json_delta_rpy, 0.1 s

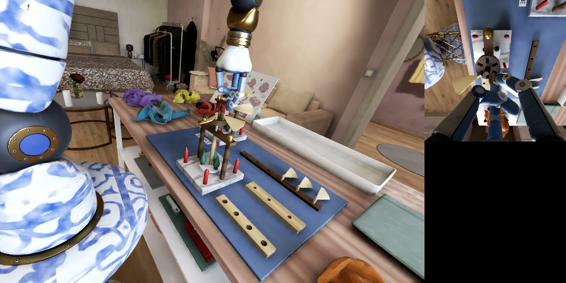R 476 79 252, 0 0 -100, 88 -47 0, 14, tips 0 28 101, 8 4 147, -8 4 147. Base. Camera 129 -324 408, 54 70 -47, 82 -55 14

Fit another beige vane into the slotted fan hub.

{"arm": {"grip": 0.08}}
